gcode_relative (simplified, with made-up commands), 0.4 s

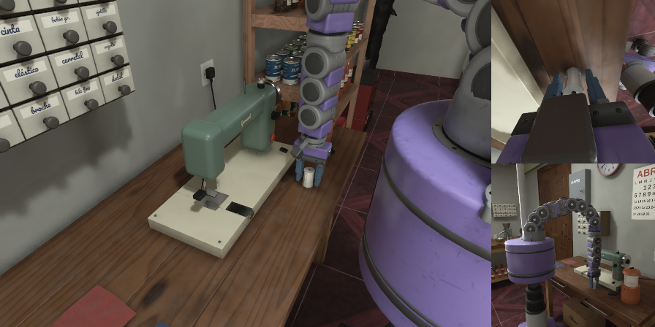R 440 -139 24, 0 1 -100, -94 -35 0, 46. Camera -16 503 596, 63 -54 -56, -66 -75 -1

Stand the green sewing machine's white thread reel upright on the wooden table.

G91 G1 X0.8 Y-0.3 Z18.2 A-0.2 B-0.4 C0.0 S84.4
